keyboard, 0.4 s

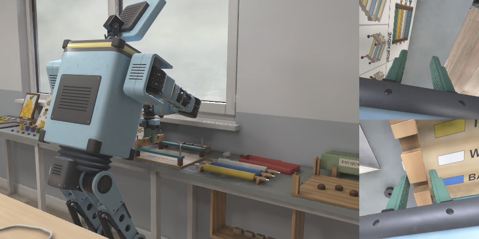R -164 431 1947, 0 100 0, 81 0 -58, 36. L -361 342 2066, 0 100 0, -59 0 -81, 40. Base. Camera 1274, 0 16 99, 100 -1 0

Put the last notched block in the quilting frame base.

R> d13 r42 w3 i1 e2 z7
